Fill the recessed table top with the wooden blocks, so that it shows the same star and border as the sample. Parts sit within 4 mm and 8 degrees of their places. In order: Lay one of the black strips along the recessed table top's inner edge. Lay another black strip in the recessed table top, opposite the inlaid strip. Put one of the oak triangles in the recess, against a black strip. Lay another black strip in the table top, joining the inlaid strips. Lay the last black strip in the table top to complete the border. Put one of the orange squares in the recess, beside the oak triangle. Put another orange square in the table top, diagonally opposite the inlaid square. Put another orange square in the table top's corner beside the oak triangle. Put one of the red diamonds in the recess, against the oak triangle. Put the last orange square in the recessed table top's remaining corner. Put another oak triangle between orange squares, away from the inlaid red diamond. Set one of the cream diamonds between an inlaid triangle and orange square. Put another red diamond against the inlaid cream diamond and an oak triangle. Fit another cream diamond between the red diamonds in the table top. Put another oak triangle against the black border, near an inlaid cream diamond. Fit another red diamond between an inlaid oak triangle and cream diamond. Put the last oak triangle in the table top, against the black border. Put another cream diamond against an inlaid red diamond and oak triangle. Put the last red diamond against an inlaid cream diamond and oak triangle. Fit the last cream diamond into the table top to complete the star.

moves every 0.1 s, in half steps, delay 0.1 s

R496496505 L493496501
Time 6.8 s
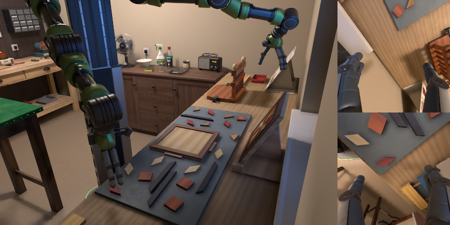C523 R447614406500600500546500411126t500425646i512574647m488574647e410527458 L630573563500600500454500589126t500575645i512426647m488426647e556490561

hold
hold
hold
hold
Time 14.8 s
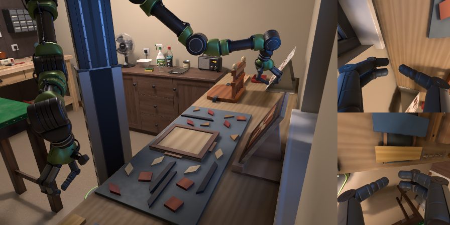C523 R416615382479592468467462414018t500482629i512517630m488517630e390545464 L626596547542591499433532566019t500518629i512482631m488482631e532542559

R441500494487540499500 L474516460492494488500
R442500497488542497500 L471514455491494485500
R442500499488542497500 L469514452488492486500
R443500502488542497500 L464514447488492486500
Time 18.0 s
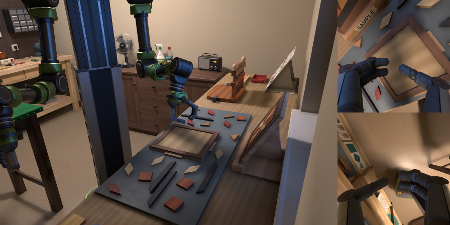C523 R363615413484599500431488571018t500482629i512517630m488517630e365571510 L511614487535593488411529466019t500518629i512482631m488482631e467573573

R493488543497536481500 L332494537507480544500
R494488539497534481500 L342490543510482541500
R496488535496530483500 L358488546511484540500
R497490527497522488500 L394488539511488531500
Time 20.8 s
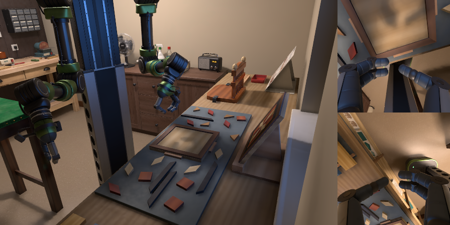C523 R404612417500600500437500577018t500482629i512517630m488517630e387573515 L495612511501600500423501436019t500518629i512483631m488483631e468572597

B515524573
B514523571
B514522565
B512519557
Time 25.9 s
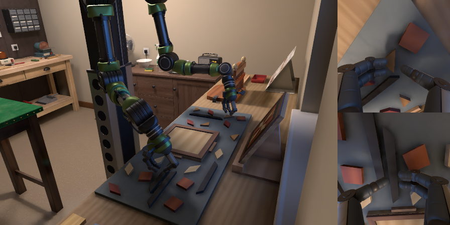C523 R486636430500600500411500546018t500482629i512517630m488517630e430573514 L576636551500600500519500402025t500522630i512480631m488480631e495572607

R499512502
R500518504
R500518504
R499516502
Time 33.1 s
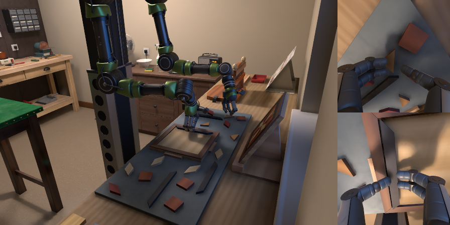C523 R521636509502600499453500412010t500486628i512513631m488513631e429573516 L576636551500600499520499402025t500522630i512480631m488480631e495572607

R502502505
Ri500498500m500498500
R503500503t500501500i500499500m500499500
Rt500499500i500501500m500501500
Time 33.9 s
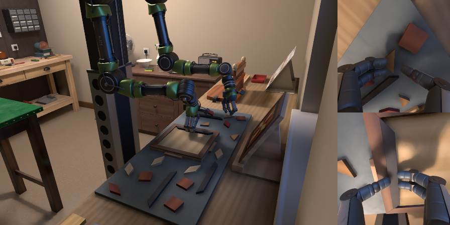C523 R522637510500600500453500412012t500485628i512515631m488515630e430573516 L576636551500600499520499402025t500522630i512480631m488480631e495572607

R497482501t500499501i500501500
R499472497
R499468487500506500500t500499501
R501470468500516500500t500497501i500502500m500502500
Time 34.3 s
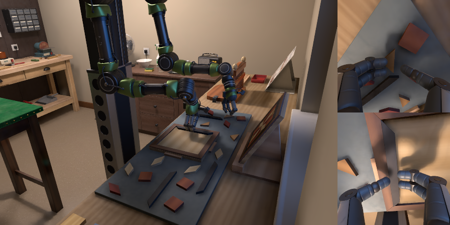C523 R522635510500600499453500412014t500484629i512515631m488516631e430573516 L576636551500600499520499402025t500522630i512480631m488480631e495572607

R503480432500536500500
R506488400500554500500
R509494373500568500500
R511498359500576500500
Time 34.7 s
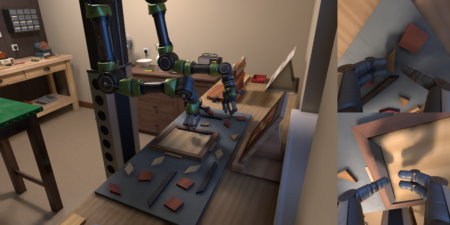C523 R523631503500600500443500418018t500482630i512517631m488517631e430573515 L576636551500600499520499402025t500522630i512480631m488480631e495572607

R512498351500580500500
R511498348498582499500
R510498350498582499500
R510498350497582501500
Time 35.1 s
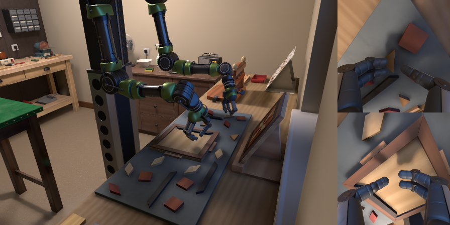C523 R525631477500600501411500455019t500482630i512517631m488517631e435572512 L576636551500600499520499402025t500522630i512480631m488480631e495572607

R511498348497582501500
R511498348497580501500
R510500354496578498500
R509502367496572498500
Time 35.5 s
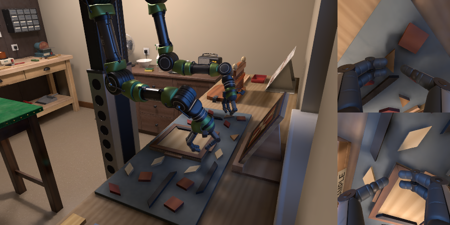C523 R527631452499600501400499500019t500482630i512517631m488517631e442571505 L576636551500600499520499402025t500522630i512480631m488480631e495572607

R509510388496560498500
R506516411498548499500
R505520439498534499500
R503520462497522501500
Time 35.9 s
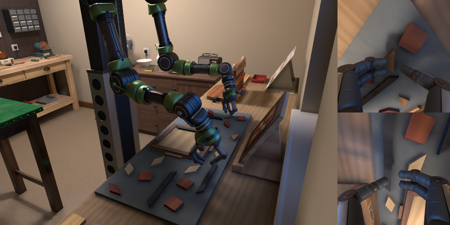C523 R528633431500600501407500536019t500482630i512517631m488517631e449568497 L576636551500600499520499402025t500522630i512480631m488480631e495572607

R501516478497512501500
R499510491
R500504496
R500500500498502499500
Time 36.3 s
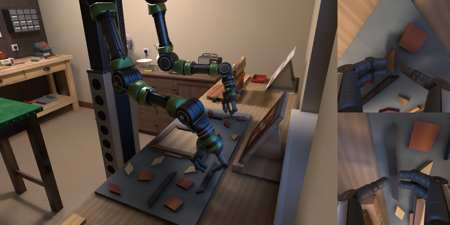C523 R529636426499600500411499545019t500482630i512517631m488517631e452567494 L576636551500600499520499402025t500522630i512480631m488480631e495572607

hold
hold
hold
hold
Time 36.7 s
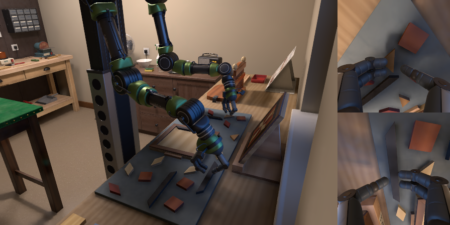C523 R529636426500600499411500546019t500482630i512517631m488517631e452567494 L576636551500600499520499402025t500522630i512480631m488480631e495572607

hold
R496506500501500498500
R493512501503500499500
R493518501
R496520500
R497518501
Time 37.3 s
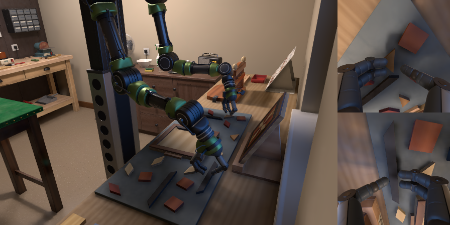C523 R528637426500600500411500546019t500482630i512517631m488517631e452567494 L576636551500600499520499402025t500522630i512480631m488480631e495572607

R497514501
R497510503
Rt500504500i500495500m500496500
R499502502t500505500m500495500
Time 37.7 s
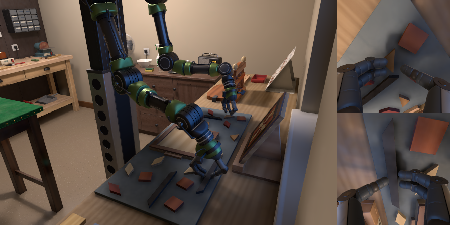C523 R528641426500600501411500546019t500482630i512517631m488517631e452567493 L576636551500600499520499402025t500522630i512480631m488480631e495572607

Rt500505500i500495500m500495500
Rt500499500i500499500m500495500
Rt500502498i500498498m500498498
Rt500504497i500496498m500498498
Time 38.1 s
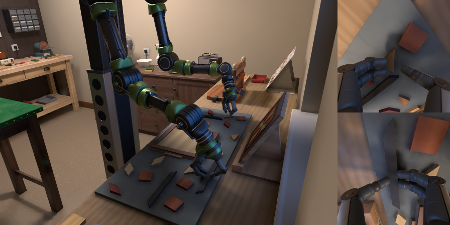C523 R528641426500600501411500546013t500484630i512514632m488514632e452567493 L575636551500600499520499402025t500522630i512480631m488480631e495572607

Ri500497498
Rm500498499
Rt500502500
R497498501t500502500
hold
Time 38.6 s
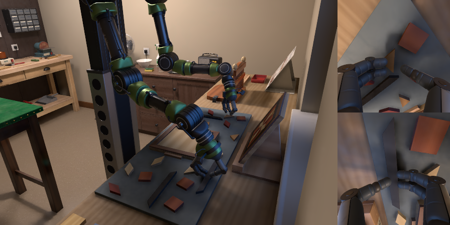C523 R528641426500600500411500546010t500487628i512514631m488514631e452567493 L576636551500600499520499402025t500522630i512480631m488480631e495572607

R497496501
hold
R499494502
R499490502
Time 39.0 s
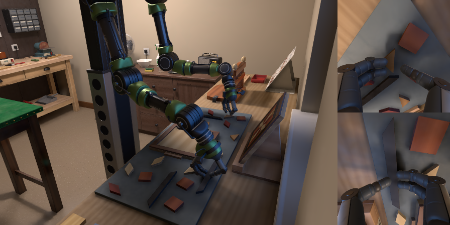C523 R528641426500600501411500546010t500487629i512514631m488514630e452567493 L576636551500600499520499402025t500522630i512480631m488480631e495572607

R499478502
R497466503
R493452510500490500500
R486444522500478500500
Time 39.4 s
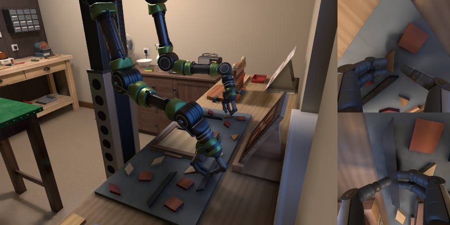C523 R528638426500600501411500546010t500486629i512513630m488513630e452567494 L576636551500600499520499402025t500522630i512480631m488480631e495572607

R473452543500458500500
R460466563500438500500
R452480582501420498500t500503498
R448490591501410498500
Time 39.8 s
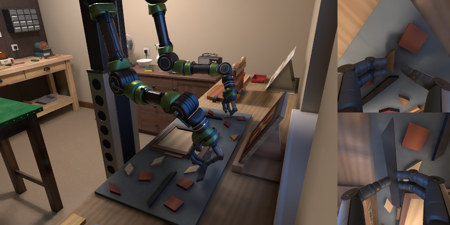C523 R525630432500600500404500528010t500486629i512513630m488513630e447569498 L576636551500600499520499402025t500522630i512480631m488480631e495572607

R444496596501406498500
R444498596501404498500
R444498596500402500500
R444500596502404501500
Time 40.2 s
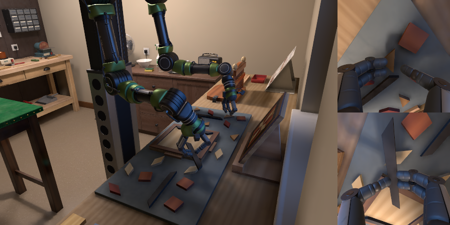C523 R516629447500600500403500476010t500486629i512513630m488513630e439572506 L576636551500600499520499402025t500522630i512480631m488480631e495572607

R445500594502408501500
R450504587502414501500
R458510573502426501500
R466516559502442501500
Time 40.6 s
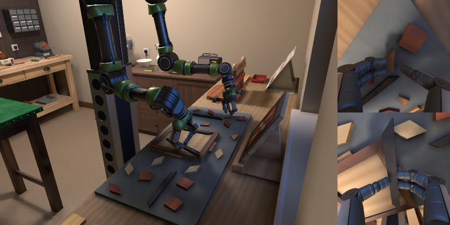C523 R508629460501600499425500434010t500486629i512513630m488513630e433572512 L576636551500600499520499402025t500522630i512480631m488480631e495572607

R476518542502460501500
R482518527502474501500
R489514515
R494508508502492501500
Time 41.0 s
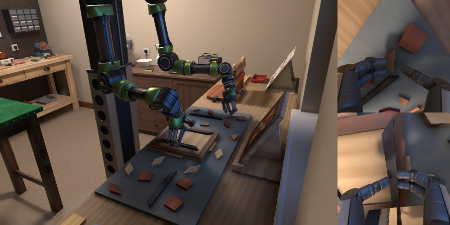C523 R502632470501600500451500413010t500486629i512513630m488513630e431573514 L576636551500600499520499402025t500522630i512480631m488480631e495572607

R497504503
hold
hold
hold
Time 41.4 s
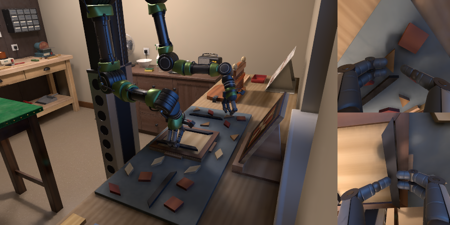C523 R502633471500600501454501411010t500486629i512513630m488513630e431573514 L576636551500600499520499402025t500522630i512480631m488480631e495572607

R502500501497500497500 L497500507502498501500
R504502502495500496500 L494500513502496501500
R504506502494500493500
R501510503494500493500
R494508504496500494500
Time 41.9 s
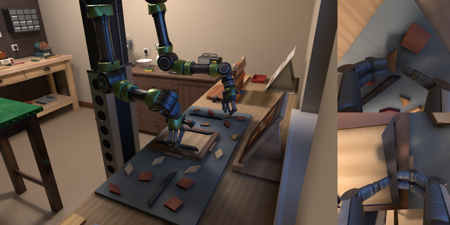C523 R502634471502600499454500411010t500486629i512513630m488513630e430573515 L575636552500600500521500402025t500522630i512480631m488480631e494572607

R489506504 L497500503
R489506504502500501500i500498500 L495504507500498500500
R494508504503500503500 L494510513500496500500
R497508501504500506500 L495516511
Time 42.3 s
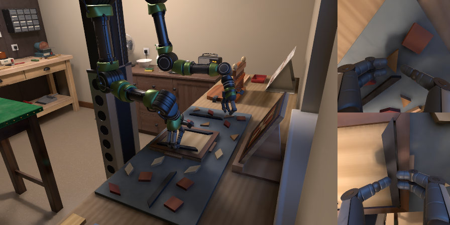C523 R502635471504600498454500411010t500486629i512513630m488513630e429573516 L575637553500600500522500402025t500522630i512480631m488480631e494572607

R497508501503500508500 L497520507
R498506499 L497518503
R496504498 L497516501
R497502497
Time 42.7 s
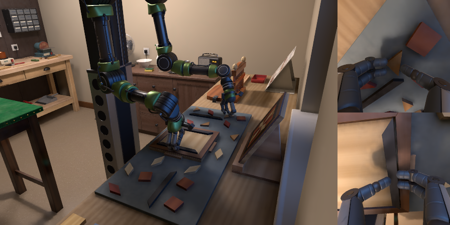C523 R501637471501600500454500411010t500487628i512513631m488514631e430573515 L574640554500600500524500403025t500522630i512480631m488480631e493572608

R498502495 L500506500t500496500i500504500m500504500
R498500495500502500500t500501500i500499500m500499500 Lt500495500i500505500m500505500
Rt500499500i500501500m500501500 Lt500495500i500505500m500505500
Rt500498500i500502500m500502500 L497500501t500495500i500505500m500505500
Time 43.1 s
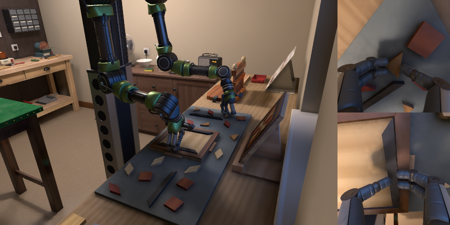C523 R501637471500600500454500411010t500487628i512514631m488514631e431573514 L575641554500600500523500403020t500519630i512482631m488482631e493572608

R498500499500500500500 Lt500499499i500501499m500501499
Lt500497498i500503498m500503498
hold
Lt500496498i500504498m500504498
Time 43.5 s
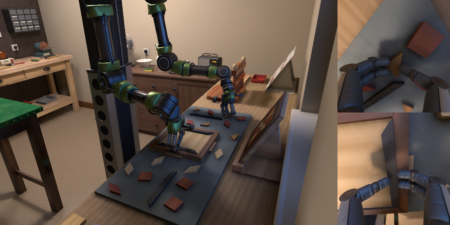C523 R501637470500600500453500412013t500485628i512515631m488515631e431573514 L575641554500600500523500403017t500517630i512483631m488483631e493572608

Rt500499501
L497498501
L497498501
R499498502 L497496501
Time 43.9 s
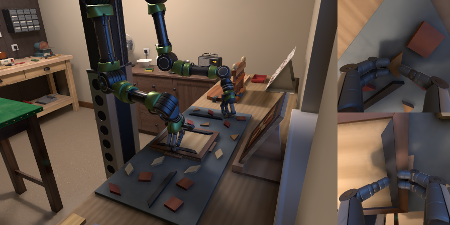C523 R501637470500600500453500411014t500485628i512515631m488515631e431573514 L574641554500600500523500403015t500516628i512484631m488484631e493572608

R499494502 L499492502
R499482502 L500480500
R498470499i500501500 L498468499
R497466492500506500500 L489452491500502500500
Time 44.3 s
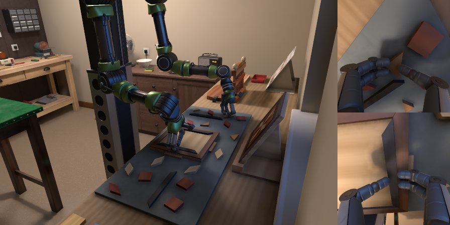C523 R501636471500600500454500411014t500484629i512515631m488516631e431573514 L574640554500600500523500403015t500516629i512484630m488484630e493572608

R493468482500516500500t500498501i500502500m500502500 L477446477500506500500
R488478462500532500500 L455450452500512500500
R483488443500546500500i500501499 L435462429500518500500
R480496426500558500500t500499500 L417476410500524500500
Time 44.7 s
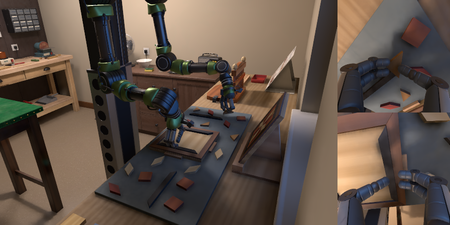C523 R501632469500600500449500414016t500483629i512517631m488516631e431573515 L572633552500600500522500402015t500516629i512484630m488484630e491572608

R479498417500566500500 L408488400499526502500
R478500414500568500500 L403496395499528502500
R475498415498570499500 L402498393499528502500
R475498415498570499500 L402498393497530501500
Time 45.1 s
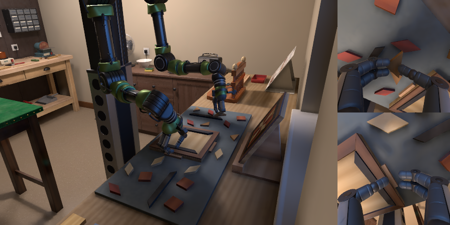C523 R497631455500600501421500439018t500482630i512517630m488517631e432573513 L557629535500600501507501400015t500516629i512484630m488484630e489572607

R476498414498570499500 L402498393497530501500
R476498414498570499500 L402498395497528501500t500496498i500502499m500502499
R478498414498570499500 L402498393497528501500
R477498416498570499500 L402500395499528502500
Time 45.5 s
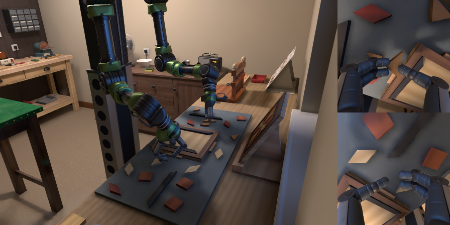C523 R494631440500600500403501476018t500482630i512517630m488517631e433572510 L541629517500600501490501401015t500516629i512484630m488484630e490572602

R478498414498570499500 L402498393499528502500
R478500419499566502500 L402498395499528502500
R480504426499562502500 L402498395498528499500
R484510436497552501500 L406500399498528499500
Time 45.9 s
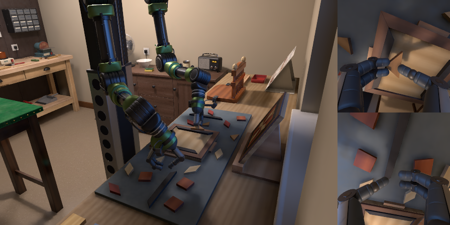C523 R490631426500600501401500516018t500482630i512517630m488517631e434572506 L525629499500600501474501404015t500516629i512484631m488484630e492570593

R486518451498542499500 L414502406497526501500
R490520467498528499500 L427508423499522502500
R493520480498518499500 L441514440497516501500
R495514491498510499500 L458516460497512501500
